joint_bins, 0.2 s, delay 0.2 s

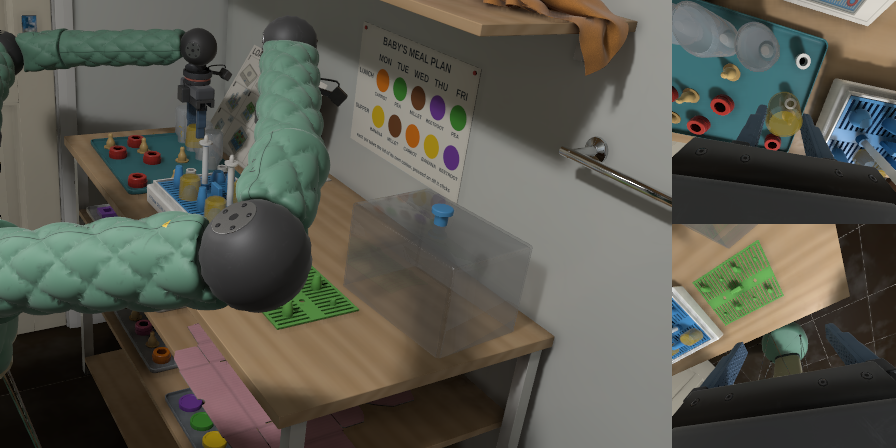R joints 116 45 -86 117 -63 101 -104, 600 -129 313, 0 0 -100, 0 -100 0, 110. L joints -29 94 41 116 98 -99 41, 582 583 134, 0 1 -100, 22 -98 -1, 47. Torso joints 475. Camera 257 -1306 798, 33 85 -42, 94 -31 10

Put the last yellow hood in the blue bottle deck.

128 128 128 128 128 128 128 255 124 145 127 133 137 141 143 87 128
